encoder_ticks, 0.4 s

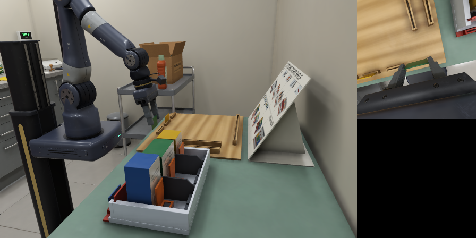R joints 10 10 117 4 41 -10, 387 -49 955, 21 0 -98, -5 -100 -1, 55. Torso joints 480. Base. Camera 667 -911 1254, -20 93 -32, 98 20 -3
2164,2161,3379,2089,2514,1937,55,480,0,0,2048

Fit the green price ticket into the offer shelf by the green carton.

2387,2239,3285,2141,2549,1681,49,480,0,0,2048
